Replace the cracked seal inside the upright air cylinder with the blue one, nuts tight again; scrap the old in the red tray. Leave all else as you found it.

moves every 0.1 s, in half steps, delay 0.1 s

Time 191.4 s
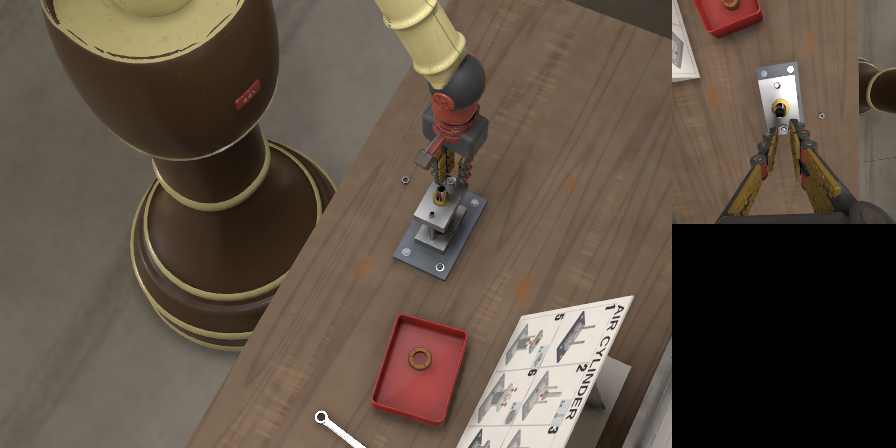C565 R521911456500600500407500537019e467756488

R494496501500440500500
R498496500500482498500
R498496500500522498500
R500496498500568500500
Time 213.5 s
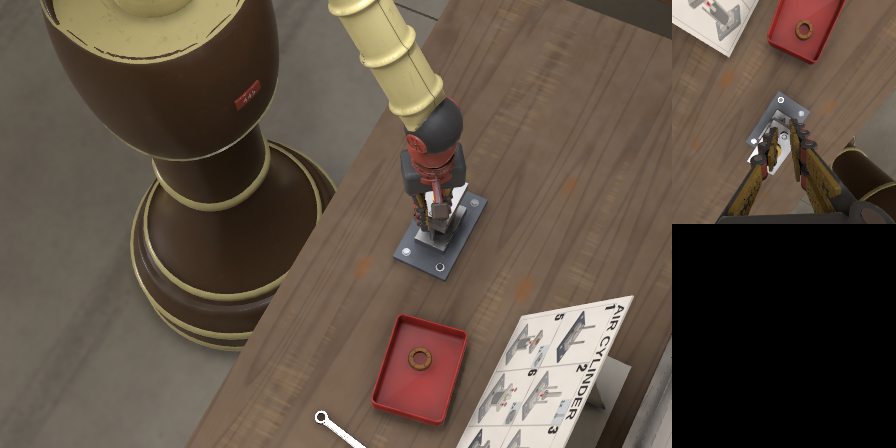C565 R513910438500600500403500476019e462757478

R500496502500440500500
R498496500500484498500
R494498499500522498500
R492496497500568500500
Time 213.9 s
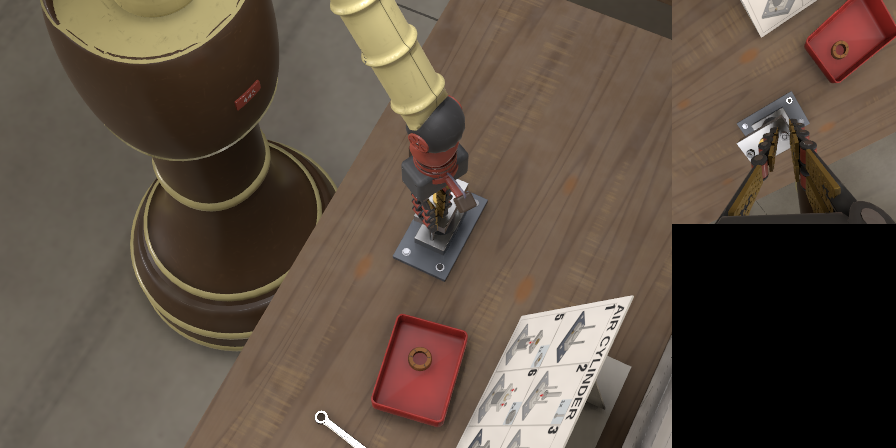C565 R513910438501600500414500449015e462757478

R492496499500604500500
R490496499500622500500
R490496501500624500496
R490496503500624500505
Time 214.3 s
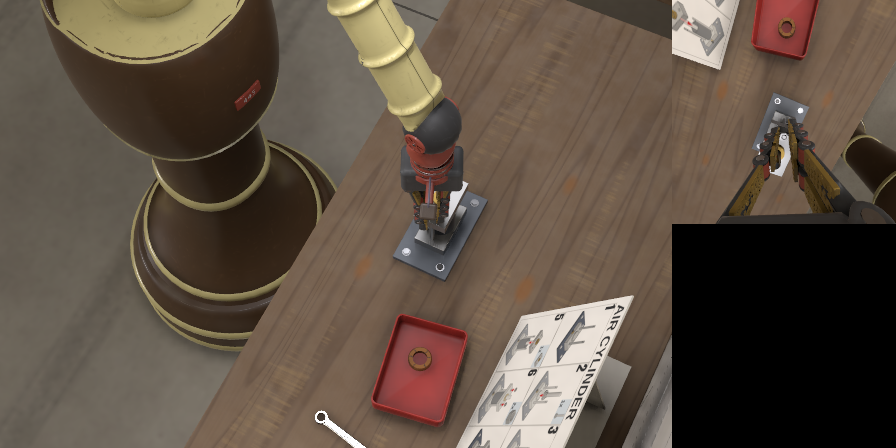C565 R512910438500600500401500517014e461757478

R492496503500618500515
R492496503500592500505
R494496503500560500500
R496496502500518500500
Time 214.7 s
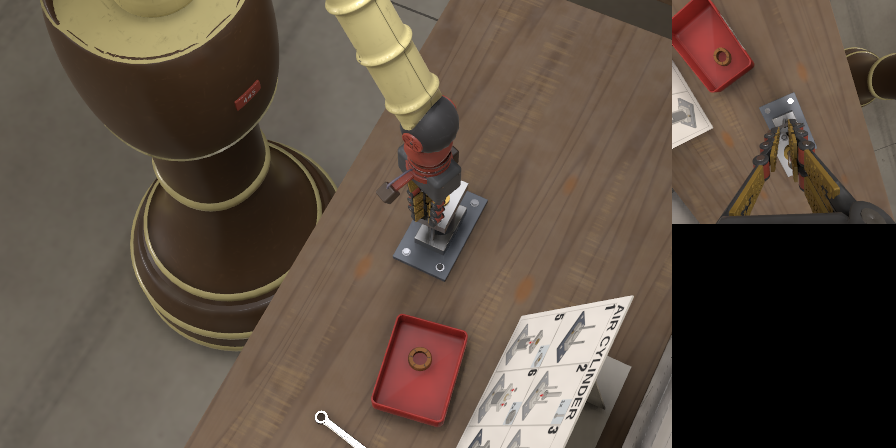C565 R511910438500600500442500581015e461757479

R498496500500478500500
R500496496500430500500
R502498496500396500500
R502498496502380500500
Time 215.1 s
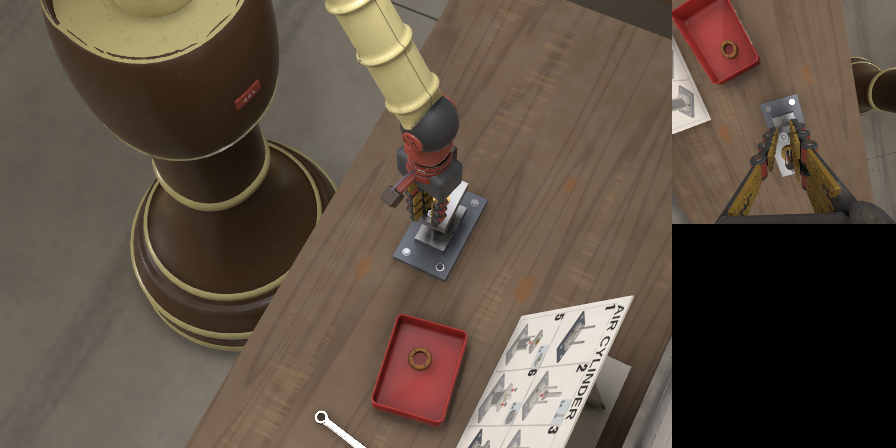C565 R511910438500600499420500560019e461757479

R504498498502376500500
R504496500500376500500
R504496502500382500491
R502496502500406498500
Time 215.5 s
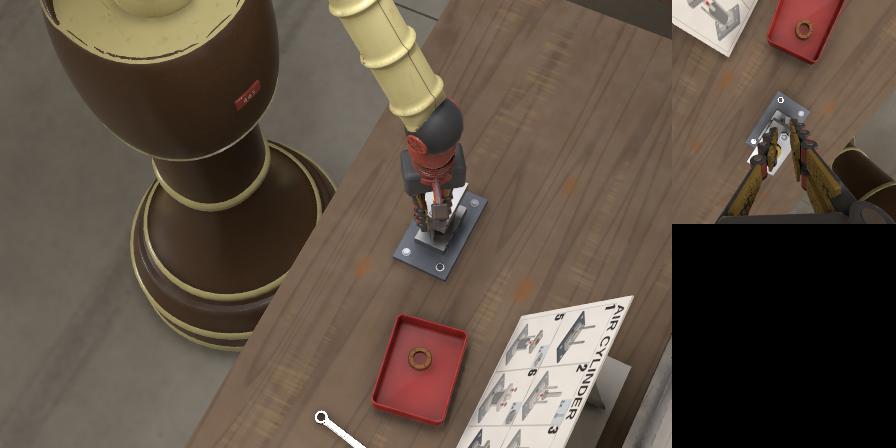C565 R513910438500600500403500476019e462757478

R500496500500440498500
R496496500500484500500
R496496500500522500500
R494498499500568500500
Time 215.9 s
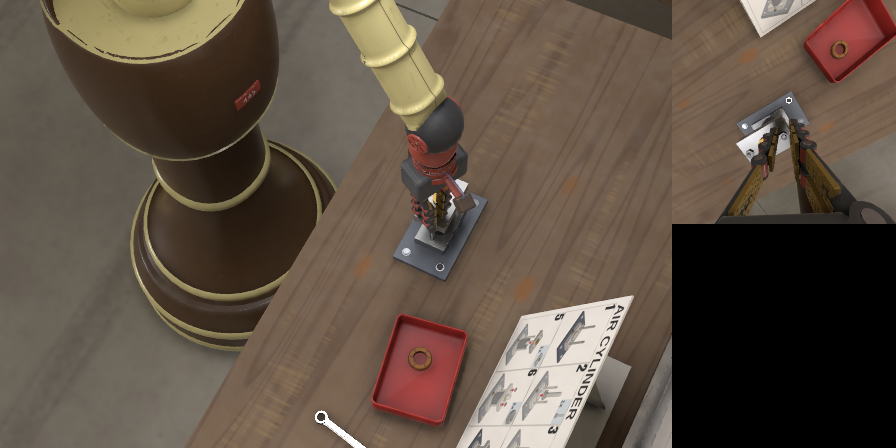C565 R513910438500600500414500450014e462757478

R492498497500604500500
R490498499500620500500
R490498501500624500500
R490498503500624500500
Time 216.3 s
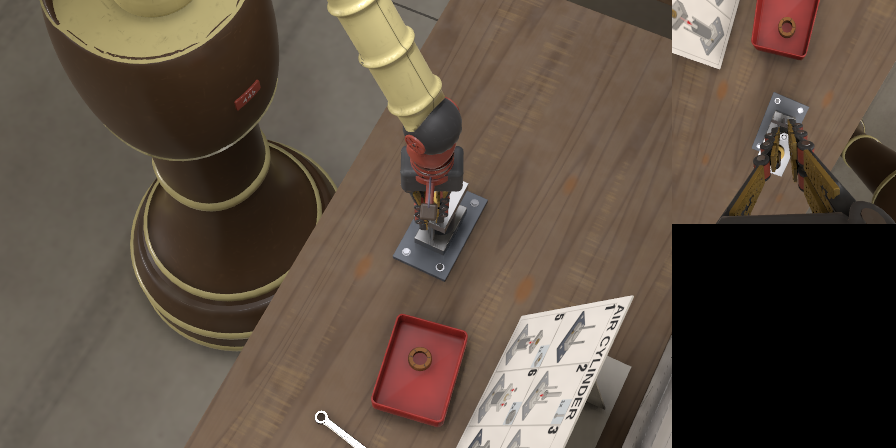C565 R512910438500600500401500516013e462757478

R492498503500618500506
R492498503500594500500
R494496503500560500500
R496496502500516500500
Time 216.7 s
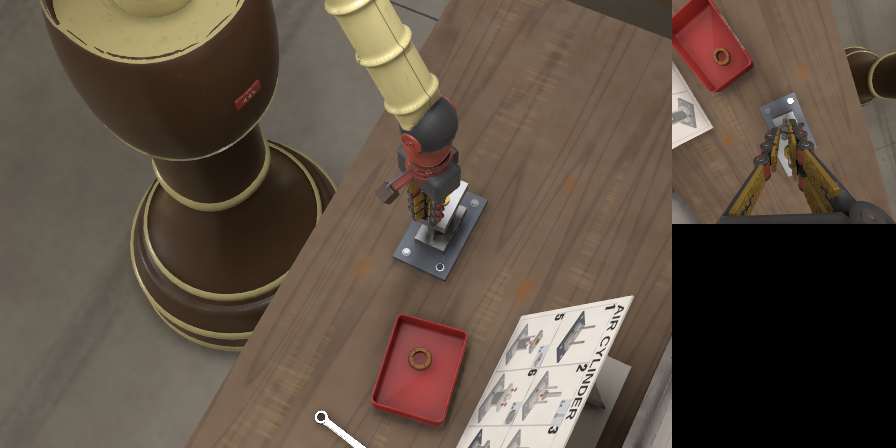C565 R511910438500600500439500579013e461757478

R498496500500478500500
R500496498500432500500
R502496496500396500500
R502498496500380500500
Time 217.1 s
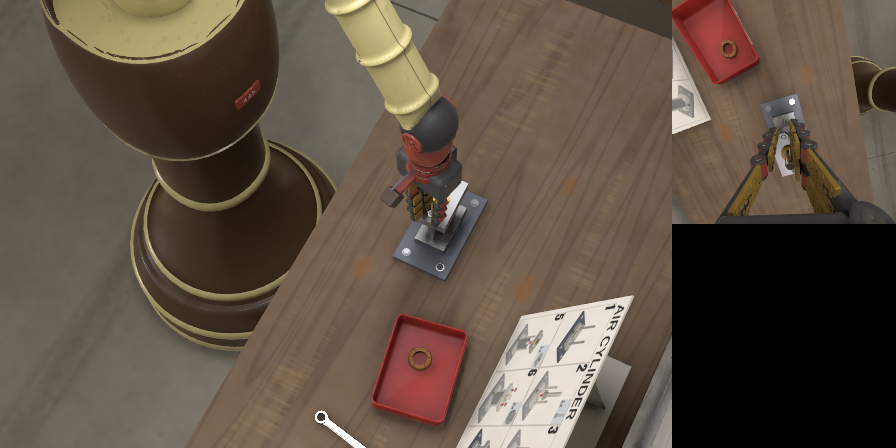C565 R511910438500600500420500560019e461757479

R504498496500376500500
R504496500500376500500
R504496502500380500491
R502496502500406500500
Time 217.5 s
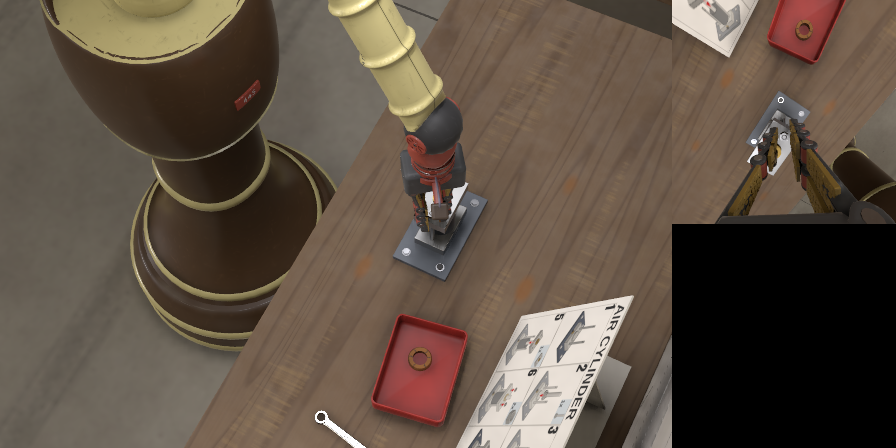C565 R513910438500600500403500476019e462757478

R500496500500440500500
R498496500500484500500
R496498500500522500500
R494498499500568498500
